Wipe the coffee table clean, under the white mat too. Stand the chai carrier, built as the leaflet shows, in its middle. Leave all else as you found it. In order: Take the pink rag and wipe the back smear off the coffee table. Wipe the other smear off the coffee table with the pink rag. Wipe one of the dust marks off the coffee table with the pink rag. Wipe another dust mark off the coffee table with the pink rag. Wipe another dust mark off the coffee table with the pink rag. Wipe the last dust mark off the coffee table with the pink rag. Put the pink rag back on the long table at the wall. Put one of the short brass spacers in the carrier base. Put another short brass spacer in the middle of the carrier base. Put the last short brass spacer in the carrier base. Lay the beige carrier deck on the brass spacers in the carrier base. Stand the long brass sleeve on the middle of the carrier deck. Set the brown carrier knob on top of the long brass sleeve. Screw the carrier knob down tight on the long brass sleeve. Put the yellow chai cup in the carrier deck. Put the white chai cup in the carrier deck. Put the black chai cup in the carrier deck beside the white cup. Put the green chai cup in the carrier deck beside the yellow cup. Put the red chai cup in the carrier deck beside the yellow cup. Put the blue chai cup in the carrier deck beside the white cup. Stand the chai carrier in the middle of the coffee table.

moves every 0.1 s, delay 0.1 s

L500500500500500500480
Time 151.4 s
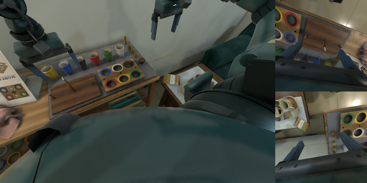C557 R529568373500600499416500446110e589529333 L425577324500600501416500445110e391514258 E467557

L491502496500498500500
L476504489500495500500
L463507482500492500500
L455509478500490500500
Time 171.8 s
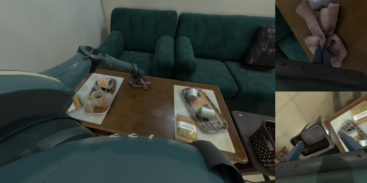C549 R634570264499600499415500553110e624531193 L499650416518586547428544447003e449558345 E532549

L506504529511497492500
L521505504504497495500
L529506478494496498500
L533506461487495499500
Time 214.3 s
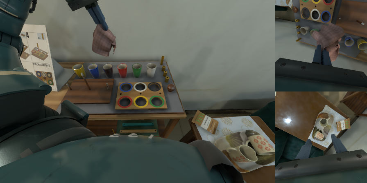C549 R640567272500600500427500569060e625528201 L468536360530594515405529509003e400534327 E532549

B491516577
B491516573
B491516570
B492515567
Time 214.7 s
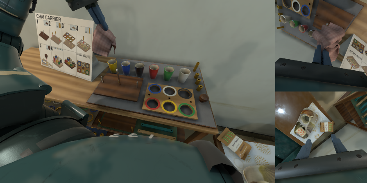C549 R640567272500600500427500569060e625528201 L468536360530594515405529509003e400534327 E532549

B493514564
B493513561
B493512556
B494511552
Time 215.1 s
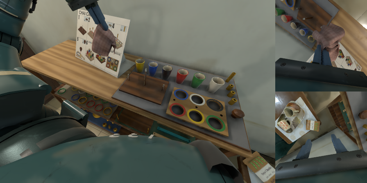C549 R640567272500600500427500569060e625528201 L468536360530594515405529509003e400534327 E532549

B495510547
B495510544
B496509539
B496508535
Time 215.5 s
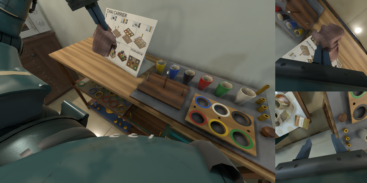C549 R640567272500600500427500569060e625528201 L468536360530594515405529509003e400534327 E532549

B497507530
B497505525
B498504519
B498503514
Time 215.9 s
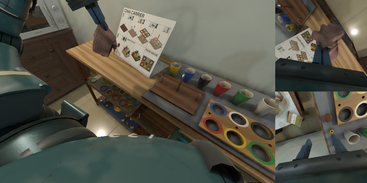C549 R640567272500600500427500569060e625528202 L468536360530594515405529509003e400534327 E532549

B499502509
hold
hold
hold
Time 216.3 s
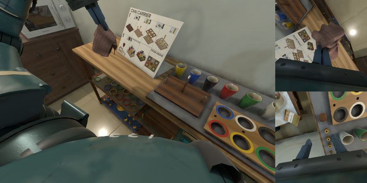C549 R640567272500600500427500569060e625528201 L468536360530594515405529509003e400534327 E532549

hold
hold
hold
hold
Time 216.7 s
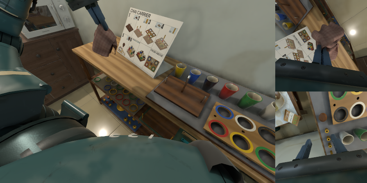C549 R640567272500600500427500569060e625528201 L468536360530594515405529509003e400534327 E532549

E499500
E484499
E456498
E422495
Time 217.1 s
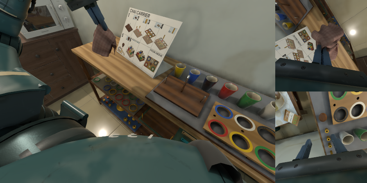C549 R638567277500600500425500566060e626528206 L464536359530594517404529505003e397534324 E529549

E393493
E378492
E380493
E398494
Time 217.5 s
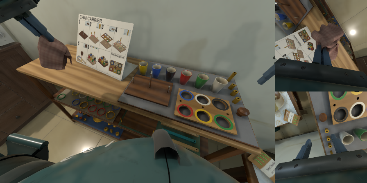C548 R612567327500600500406500533060e627528256 L419537337521594526409529469003e371534280 E507547

E430496
hold
hold
hold
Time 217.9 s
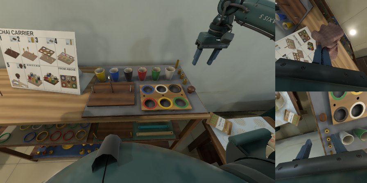C546 R571568362500600500400500497060e611529301 L388537302510594532427529439003e363534231 E486546

hold
hold
hold
R500500500500500500478 L500502502
R498500501498502500500 L498511510497500501500
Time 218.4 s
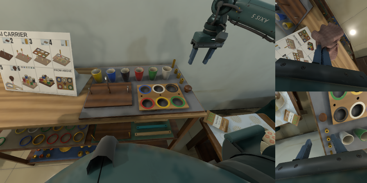C546 R570568362500600500400500496060e610529302 L387537301510594532427529438003e363534230 E486546

R496503503496504500500 L496522520493499502500
R493520505492507501500 L495532528490499503500
R491536506490509501500 L495536532490499503500
R491542507489510501500 L494537534490499503500
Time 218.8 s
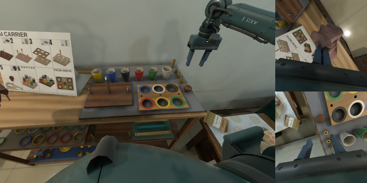C546 R567573364499600491400499504050e608529305 L385548311507597521427519435003e364535237 E486546

R490542506489510501500 L494539534489499503500e508502532
R491535505491509500500 L494540530489499504500e509500530
R494526504493507500500 L495542526490499504500e510503528
R497514502 L496546520493500502500
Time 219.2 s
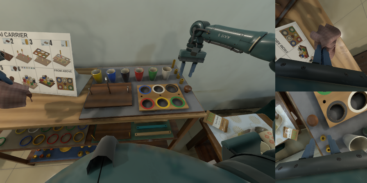C546 R563590366496597476402500518038e600534313 L383566325502600505427504432003e367537251 E486546

L497549514
L499550507
R500499500 L500550502
L500544500
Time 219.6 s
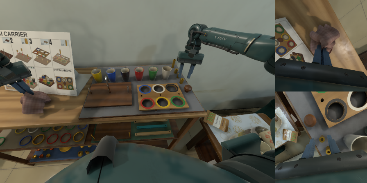C546 R563592367495597475402500520038e599535314 L382588330500600500427500432003e369543257 E486546

L500533500500500500527
L500517500
hold
hold
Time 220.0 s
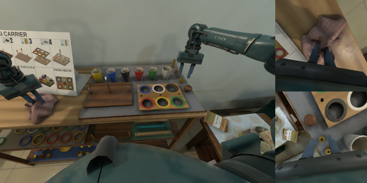C546 R563592367495597475402500520038e599535314 L382600330500600500427500432021e369548256 E486546

hold
hold
L500498500500500500540
L500487500
L500473500
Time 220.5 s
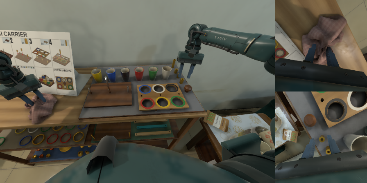C546 R563592367495597475402500520038e599535314 L382599330500600500427500432035e369548256 E486546

L500462498
L500457496
L501455492501500500500
L501455488503500500500
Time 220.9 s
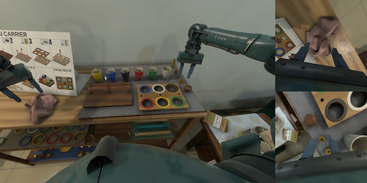C546 R563592367495597475402500520038e599535314 L382584329500600500427500432070e369543256 E486546

L501457483505500499500
L501459480505500498500
L501460478505500498500
L502462479505500499500e496486483
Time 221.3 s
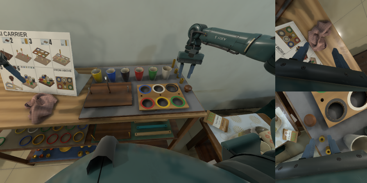C546 R563592367495597475402500520038e599535314 L382564322502600507427506432070e367537250 E486546

L502468482504500499500e497486485
L501475486e498488487
L500488493501500500500
L500497498
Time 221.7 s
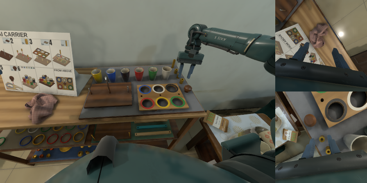C546 R563592367495597475402500520038e599535314 L383550314503599513427511432070e365532243 E486546

hold
hold
R500508500
R500516501
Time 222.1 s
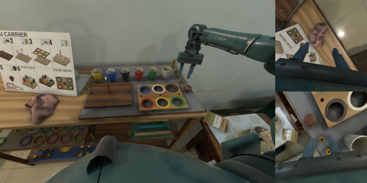C546 R563592367495597475402500520038e599535314 L383549313503599514427512432070e365532242 E486546

R500518501
R499515501500500500462
R500510501
R500505501
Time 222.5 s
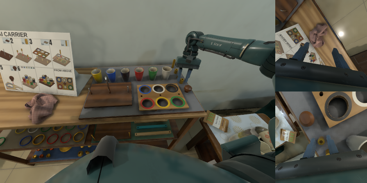C546 R563600367495597475402500520028e598538315 L383549313503599514427511432070e365532242 E486546

R500502500
hold
hold
R500484500
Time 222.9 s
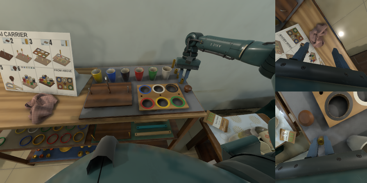C546 R563600367495597475402500520018e598538315 L383550313503599514427511432070e365532243 E486546

R500467500
R499453500e499481499
R498448499e497479500
R490448498499501500500e492480503
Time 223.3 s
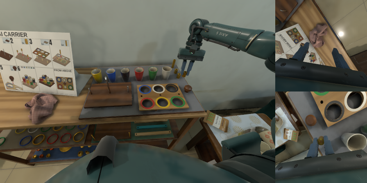C546 R563584367495597475402500520018e598534314 L383549313503599514427511432070e365532242 E486546

R479454496499502500500e489482504
R465466493500506500500e487486506
R453478491500510500500e485490507
R448490490499512501500e482494510
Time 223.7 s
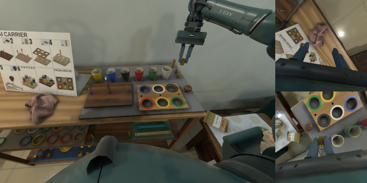C546 R551567365494597475404500527018e594526316 L383550313503599514427511432070e365532243 E486546

R446497490500511501500e481495510
R445501490500510501500e479496510
R445501490500510501500e476497511
R446500490500511500500e474496510
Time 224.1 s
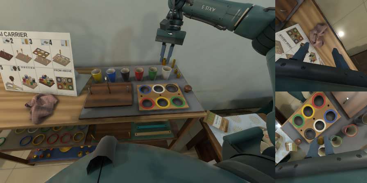C546 R527565361489597476409500542018e585523320 L383549313503599514427511432070e365532243 E486546

R446500490500511500500e471495510
R446500490500510501500e469495509
R447500490500510501500e468496508
R446499490500510501500e465496507
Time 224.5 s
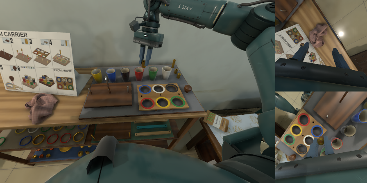C546 R500565356485597479418500558018e569521326 L383549313503599514427511432070e365532242 E486546

R445499490500510501500e463496505
R446500490500510501500e461496503
R446500490500510500500
R447500490500510500500
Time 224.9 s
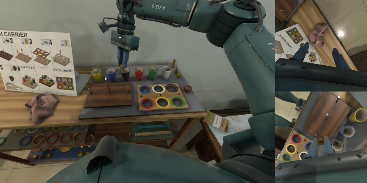C546 R479565353482597481427500568018e556519327 L383550313503599514427511432070e365532242 E486546

R446501490500511501500
R448504491500511501500
R449510491500511501500
R457524492501509500500
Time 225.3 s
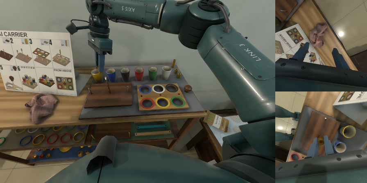C546 R455567349479596483439500579018e536520326 L383549313503599514427511432070e365532242 E486546

R469536494501505500500
R483538497
R493533500500501501500
R499519500
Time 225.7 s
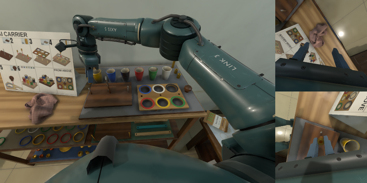C546 R443581347478597486445500583018e523527324 L383549313503599514427511432070e365532242 E486546

R501506500
hold
hold
R493501496
R488503492
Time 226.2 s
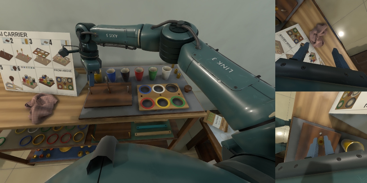C546 R443585347478596486445500584018e522530324 L383549313503599514427511432070e365532242 E486546

R490506493
R496509498
R500514500
R500518500
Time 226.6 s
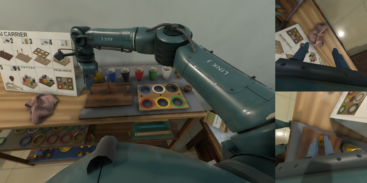C546 R439587344478597486445500584018e520531323 L383549313503599514427511432070e365532242 E486546

R500522500
R500523500
R500514500
hold
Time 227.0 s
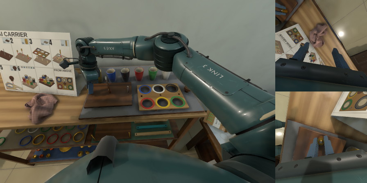C546 R439597344478596485445500584018e520536324 L383549313503599514427511432070e365532242 E486546

hold
hold
R500502500500500499512
hold
hold
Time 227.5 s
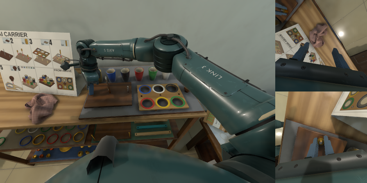C546 R439598344479597486445500584023e519536323 L383549313503599514427511432070e365532243 E486546

R500499500
R500490500e501491499
R500475500
R501461500
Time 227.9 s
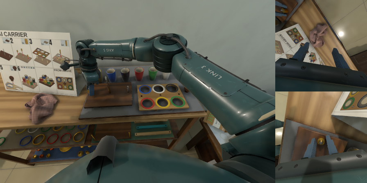C546 R439596344479597486445500584030e519535323 L383549313503599514427511432070e365532242 E486546

R503452501
R510451503500501501508
R522456507500503501500
R535467511499506502500
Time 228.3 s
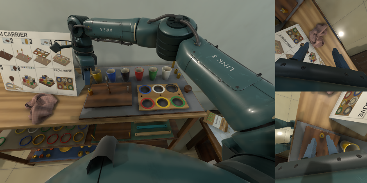C546 R441577345478597486446500584030e522525323 L383550313503599514427512432070e365532243 E486546

R543481513499508503500
R548492515499509503500
R551498516499510503500e556496505
R550500516499510503500e553498501
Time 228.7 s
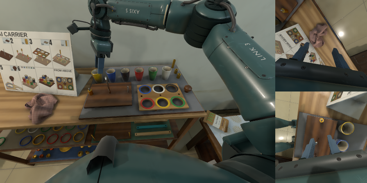C546 R460567350473595488456498590038e543519327 L383550313503599514427512432070e365532242 E486546

R550499516499509503500e551501498
R551500516499509503500e549503495
R551500516499509503500
R551500516499509503500
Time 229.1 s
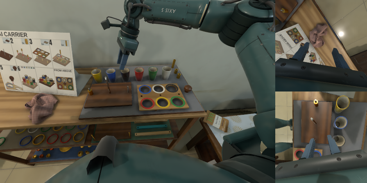C546 R485567358465593492471497596038e571520325 L383549313503599514427512432070e365532242 E486546

R551499516499509503500
R551500516499509502500
R551500516499509502500
R551500516499510503500e532506484
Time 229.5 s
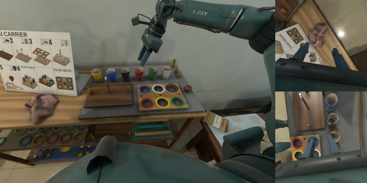C546 R505566364461592496484497599038e585523320 L383549313503599514427512432070e365532242 E486546

R550500516499510503500e529504483
R551499517500509503500
R552499517500509503500
R551500516499509503500
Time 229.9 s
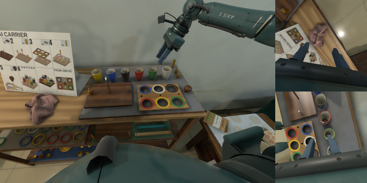C546 R528566371456590501498498600038e599526313 L383550313503599514427512432070e365532242 E486546

R550501516499509503500
R549508516499510502500
R546518514499510502500
R536531511500508502500
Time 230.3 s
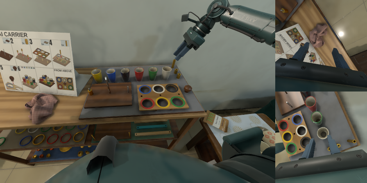C546 R550568377452588507513499599038e606530307 L383550313503599514427512432070e365532242 E486546

R522543507e506512496
R511545504e502510499
R504540501
R501527500
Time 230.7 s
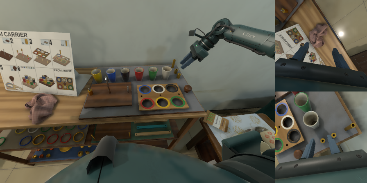C546 R561584381451587510520500598038e610535304 L383549313503599514427511432070e365532242 E486546

R500511500
R500502500
hold
hold
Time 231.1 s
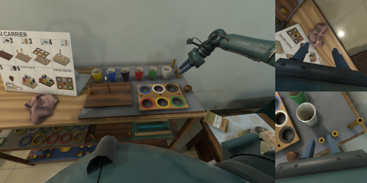C546 R561591381451587510520500598038e610537304 L383549313503599514427512432070e365532243 E486546

R499508500
R498516500
R498519499
R499516499500500500462
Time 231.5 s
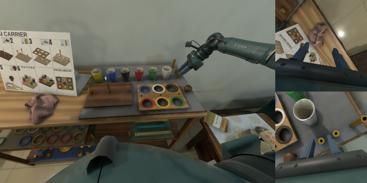C546 R561596381451587510520500598038e609538304 L383549313503599514427511432070e365532243 E486546

R500511499
R500505500
hold
hold
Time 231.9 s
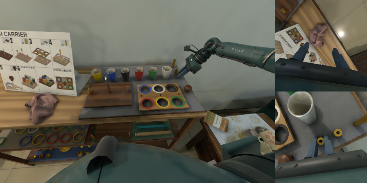C546 R561600380451587510520500598019e609540305 L383549313503599514427511432070e365532243 E486546

hold
hold
R500486500
R499470500
R493459498
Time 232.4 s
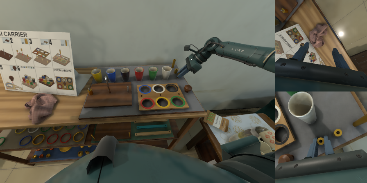C546 R561598380451587510520500598018e609539304 L383549313503599514427511432070e365532242 E486546

R486456494
R475461490500498500500e498486501
R465471487500496500500e495487504
R457482484499496501500e493490506
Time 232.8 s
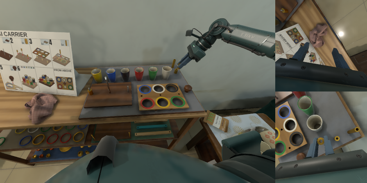C546 R555580378451587510519499598018e610534304 L383549313503599514427511432070e365532243 E486546

R454491482499496501500
R452494482500496500500
R453495482500496500500
R453495482500496501500
